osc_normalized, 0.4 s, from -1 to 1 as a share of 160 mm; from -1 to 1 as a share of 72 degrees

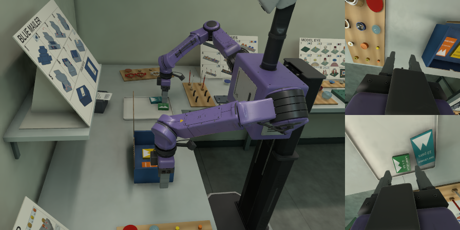R 412 -351 894, 0 0 -100, -10 -99 0, 66. L 504 320 959, 0 0 -100, -1 -100 0, 41. Base. Camera 626 987 1661, -17 -82 -54, -99 15 8

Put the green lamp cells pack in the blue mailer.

[0.015, -0.005, -0.316, 0.000, 0.000, 0.000, -0.34, 0.000, 0.000, 0.000, 0.000, 0.000, 0.000, 0.14, 0.000, 0.000, 0.000]
